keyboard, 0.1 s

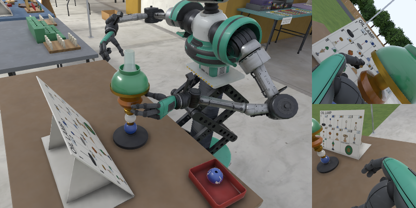R -187 417 1066, 50 72 -48, -69 0 -73, 75, tips 15 1 125, 24 92 126, 6 91 125, -10 40 66, -22 39 60. L -40 433 681, -98 -1 20, 20 1 98, 96, tips 15 12 123, 24 -105 125, 6 -105 125, -10 -40 66, -21 -39 59. Base. Camera 618, 3 55 84, 100 -5 0

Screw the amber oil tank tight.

L> a3 r1 w5 q10
